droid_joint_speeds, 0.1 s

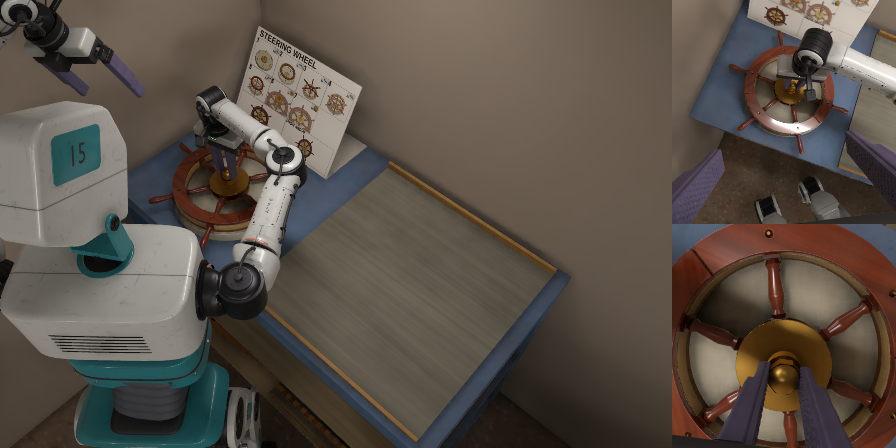R joints 94 16 -95 61 -85 88 -108, 578 -107 101, 0 0 -100, 44 90 0, 30. L joints 142 19 -85 67 -55 105 -131, 417 52 529, 27 -25 -93, -23 -95 19, 128. Torso joints 365. Base. Camera -511 -426 1311, 60 1 -80, 2 -100 0

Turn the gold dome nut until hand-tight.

[0.07, -0.03, -0.16, -0.04, 0.13, -0.08, 1.93, 1.00, 0.00, 0.00, 0.00, -0.01, 0.00, 0.00, 0.00, 0.00, 0.000, 0.000, 0.000, 0.00]
